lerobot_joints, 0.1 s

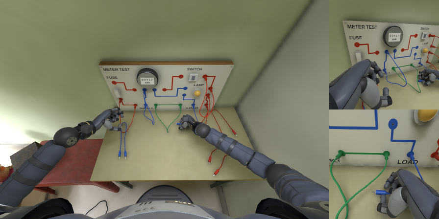R joints 24 34 -56 90 9 -36 91, 549 -99 6, 15 55 -82, 96 -27 -1, 9, tips 17 30 106, 18 64 108, 6 43 74, -10 40 66, -21 39 60. L joints -15 51 -4 124 60 -31 30, 450 202 192, 19 -67 -72, -97 0 -26, 17, tips 17 -24 107, 17 -69 108, 6 -43 74, -10 -40 66, -21 -39 60. Torso joints 749. Base. Head 0 52. Camera 126 0 694, 62 0 -78, 0 -100 0
{"right_j1.pos": 23.8, "right_j2.pos": 33.9, "right_j3.pos": -56.5, "right_j4.pos": 90.2, "right_j5.pos": 8.9, "right_j6.pos": -35.9, "right_j7.pos": 90.6, "right_grip.pos": 9, "right_thumb_x.pos": 17.2, "right_thumb_y.pos": 29.8, "right_thumb_z.pos": 106.1, "right_index_x.pos": 17.6, "right_index_y.pos": 63.9, "right_index_z.pos": 108.0, "right_middle_x.pos": 6.4, "right_middle_y.pos": 43.2, "right_middle_z.pos": 74.1, "right_ring_x.pos": -9.6, "right_ring_y.pos": 40.2, "right_ring_z.pos": 65.8, "right_little_x.pos": -21.0, "right_little_y.pos": 38.7, "right_little_z.pos": 59.7, "left_j1.pos": -14.8, "left_j2.pos": 50.5, "left_j3.pos": -4.2, "left_j4.pos": 124.5, "left_j5.pos": 60.4, "left_j6.pos": -31.1, "left_j7.pos": 30.4, "left_grip.pos": 17, "left_thumb_x.pos": 16.9, "left_thumb_y.pos": -24.4, "left_thumb_z.pos": 106.7, "left_index_x.pos": 17.0, "left_index_y.pos": -68.9, "left_index_z.pos": 107.7, "left_middle_x.pos": 6.4, "left_middle_y.pos": -43.5, "left_middle_z.pos": 73.9, "left_ring_x.pos": -9.9, "left_ring_y.pos": -39.9, "left_ring_z.pos": 66.5, "left_little_x.pos": -21.4, "left_little_y.pos": -38.8, "left_little_z.pos": 59.8, "t1.pos": 748.9, "forward.pos": 0.0, "left.pos": 0.0, "turn_left.pos": 0.0, "pan.pos": 0.0, "tilt.pos": 51.6}

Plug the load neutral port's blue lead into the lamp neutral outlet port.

{"right_j1.pos": 23.2, "right_j2.pos": 32.9, "right_j3.pos": -56.1, "right_j4.pos": 88.2, "right_j5.pos": 7.8, "right_j6.pos": -34.7, "right_j7.pos": 90.8, "right_grip.pos": 6, "right_thumb_x.pos": 18.2, "right_thumb_y.pos": 30.8, "right_thumb_z.pos": 106.1, "right_index_x.pos": 18.6, "right_index_y.pos": 58.9, "right_index_z.pos": 108.0, "right_middle_x.pos": 6.3, "right_middle_y.pos": 43.7, "right_middle_z.pos": 73.5, "right_ring_x.pos": -9.7, "right_ring_y.pos": 40.3, "right_ring_z.pos": 65.6, "right_little_x.pos": -20.7, "right_little_y.pos": 38.7, "right_little_z.pos": 59.7, "left_j1.pos": -14.6, "left_j2.pos": 50.5, "left_j3.pos": -4.3, "left_j4.pos": 124.3, "left_j5.pos": 60.4, "left_j6.pos": -31.1, "left_j7.pos": 30.4, "left_grip.pos": 18, "left_thumb_x.pos": 17.2, "left_thumb_y.pos": -24.7, "left_thumb_z.pos": 106.7, "left_index_x.pos": 16.9, "left_index_y.pos": -68.6, "left_index_z.pos": 107.7, "left_middle_x.pos": 6.4, "left_middle_y.pos": -43.5, "left_middle_z.pos": 74.1, "left_ring_x.pos": -9.9, "left_ring_y.pos": -40.0, "left_ring_z.pos": 66.2, "left_little_x.pos": -20.5, "left_little_y.pos": -39.2, "left_little_z.pos": 59.3, "t1.pos": 748.9, "forward.pos": 0.1, "left.pos": 0.0, "turn_left.pos": 0.0, "pan.pos": 0.0, "tilt.pos": 51.6}
